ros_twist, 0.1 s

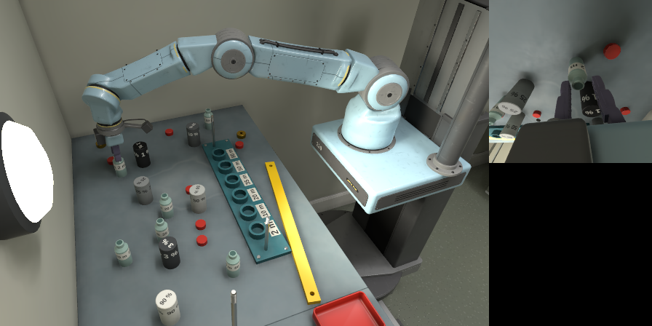R 760 -164 77, 5 1 -100, 13 -99 0, 30. Camera 710 698 736, -27 -71 -65, -94 35 0

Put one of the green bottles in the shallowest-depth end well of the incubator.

twist: {linear: {x: 0.000, y: 0.000, z: 0.000}, angular: {x: 0.00, y: 0.00, z: 0.00}}
gripper: {position: 0.030}
